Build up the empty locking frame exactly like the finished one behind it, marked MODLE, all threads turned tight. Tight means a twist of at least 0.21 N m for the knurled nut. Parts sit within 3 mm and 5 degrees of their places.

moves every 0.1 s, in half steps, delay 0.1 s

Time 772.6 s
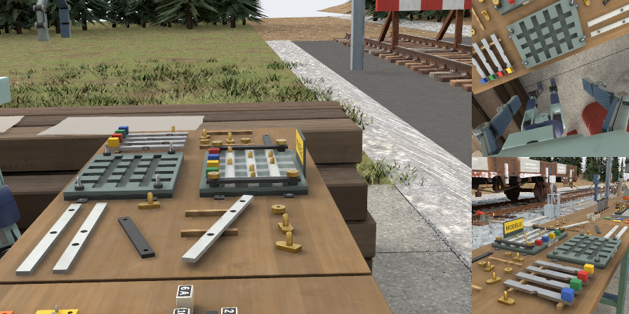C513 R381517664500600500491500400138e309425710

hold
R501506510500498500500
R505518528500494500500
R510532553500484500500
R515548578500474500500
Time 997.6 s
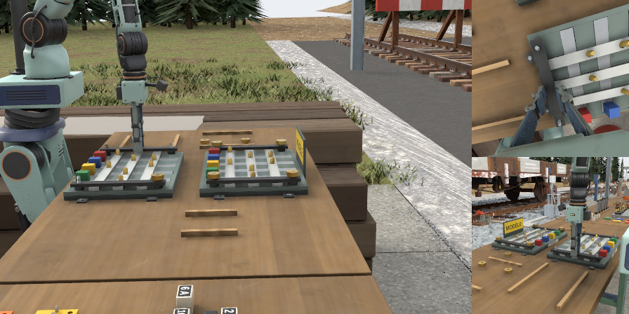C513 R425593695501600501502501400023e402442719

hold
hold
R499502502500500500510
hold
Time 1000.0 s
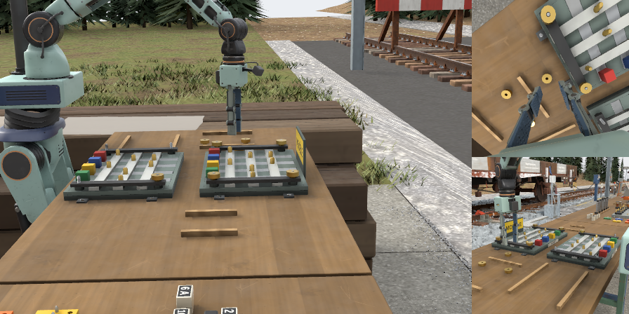C513 R494587716499600500473500404044e428466745

R511518501
hold
R500502500
hold
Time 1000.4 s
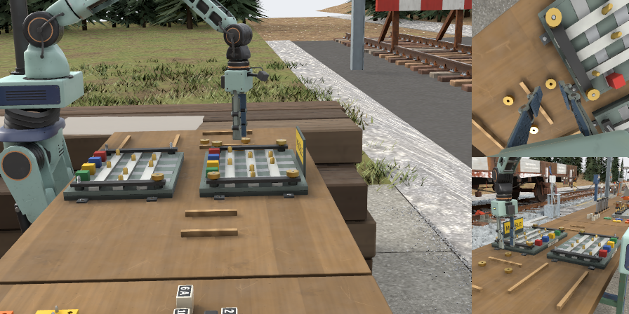C513 R497590716500600500473500404044e430470744

hold
R500514500
R498532499
R498542499
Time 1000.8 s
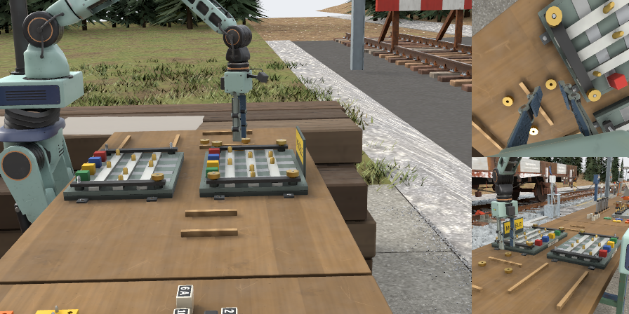C513 R496592716500600500473500404044e430471744

R499540497
R499532497
R501520498
R500510500
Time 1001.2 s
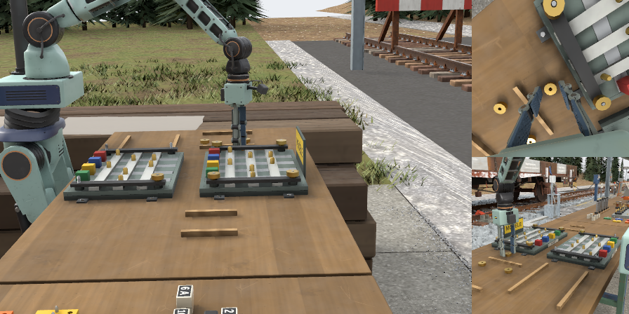C513 R496600716500600500473500404044e433476743

hold
hold
R499500502500500500476
hold
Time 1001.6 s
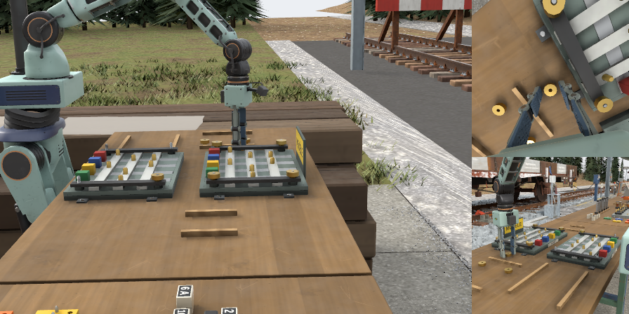C513 R496601716500600500473500404044e433476743

hold
hold
hold
hold
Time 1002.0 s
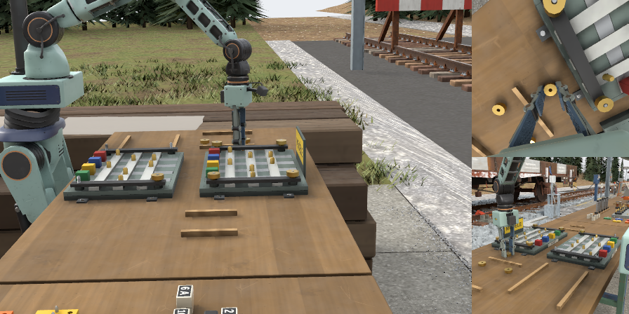C513 R496601716500600500473500404028e433476743

hold
hold
R500480500
R500460500
R493440496500494500500e482464508
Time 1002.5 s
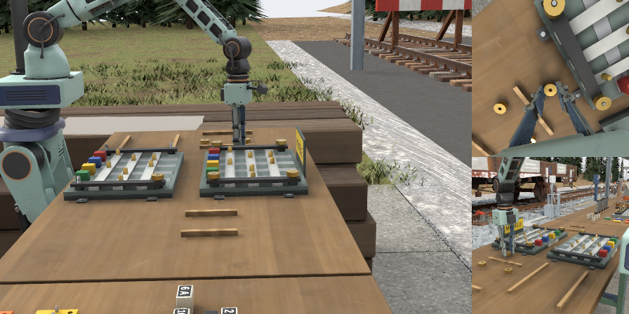C513 R496598716500600500473500404028e433475743

R484430491500484500500
R459444483501456503500
R436464472501426503500
R429484471501408503500
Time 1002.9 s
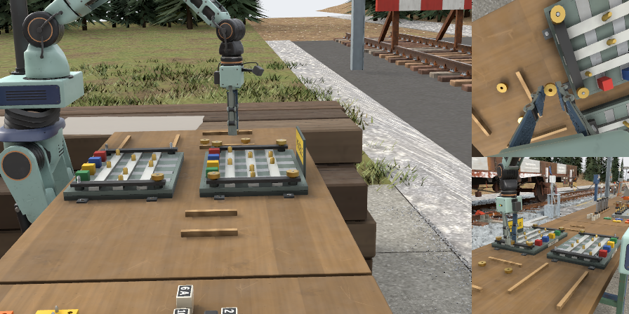C513 R490586714500600500497500400028e427465743

R436492475501402503500
R441498475501398503500
R443500476501400503500
R443500476501398503500
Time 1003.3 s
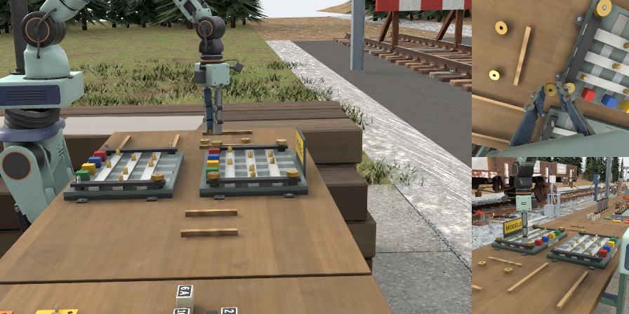C513 R476584708500600500565500424028e419454733

R446500478501398503500
R446500478502400501500
R442502478502400501500e465478459
R438500476502400501500
